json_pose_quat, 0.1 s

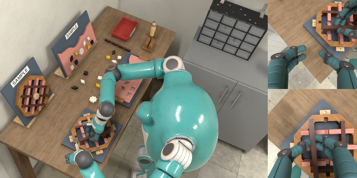R 409 78 81, 29 13 -95, 43 -90 0, 7, tips 0 -11 146, 12 13 147, -12 14 146. L 454 205 122, 22 -44 -87, -91 -42 -1, 30, tips 0 25 146, 12 -23 146, -12 -23 146. Base. Camera 311 788 1462, -6 -60 -80, -99 -7 12
{"right": {"position": [0.409, 0.078, 0.081], "rotation": [0.035, -0.963, -0.216, -0.156], "gripper": 0.007, "thumb": [0.000, -0.011, 0.146], "index": [0.012, 0.013, 0.147], "middle": [-0.012, 0.014, 0.146]}, "left": {"position": [0.454, 0.205, 0.122], "rotation": [0.132, 0.815, -0.521, 0.218], "gripper": 0.030, "thumb": [0.000, 0.025, 0.146], "index": [0.012, -0.023, 0.146], "middle": [-0.012, -0.023, 0.146]}, "base": [0.000, 0.000, 0.000]}

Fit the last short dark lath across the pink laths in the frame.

{"right": {"position": [0.408, 0.082, 0.076], "rotation": [0.037, -0.963, -0.217, -0.157], "gripper": 0.000, "thumb": [0.000, -0.002, 0.142], "index": [0.012, 0.004, 0.144], "middle": [-0.012, 0.007, 0.144]}, "left": {"position": [0.454, 0.204, 0.122], "middle": [-0.012, -0.023, 0.147]}}
